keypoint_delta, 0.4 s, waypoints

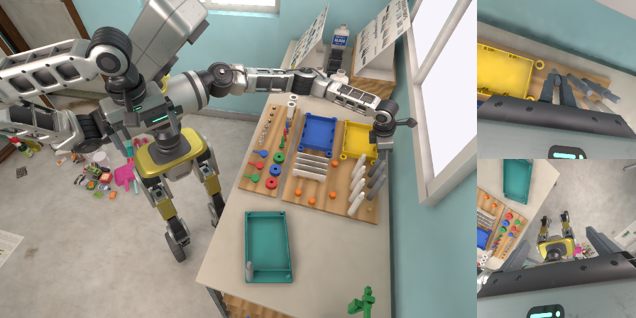R -216 430 403, 0 100 0, -85 0 -52, 110. L 503 783 623, 29 96 -7, -22 0 -97, 12. Base. Camera 929, -3 78 62, 100 4 0

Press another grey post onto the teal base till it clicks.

R500500500 L500460500502500512496500488 B500500500
